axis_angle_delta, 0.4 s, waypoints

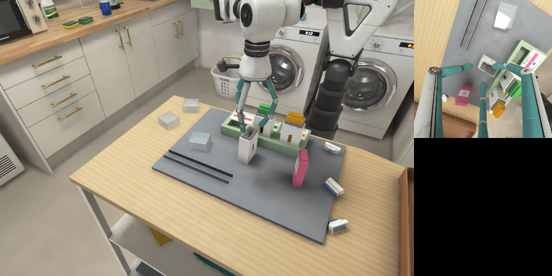R 669 -120 163, 3 1 -100, -100 -2 -3, 55, tips 0 -34 199, 29 17 200, -29 17 200. Base. Camera 1221 123 601, -63 -45 -64, -56 83 -3

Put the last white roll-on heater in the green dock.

position: -0.8 -0.2 -6.2; rotation: -0.12 0.94 -0.31 1.3; gripper: 5.6; index: 0.0 0.0 0.0; middle: 0.0 0.0 0.0
base: 0.0 0.0 0.0
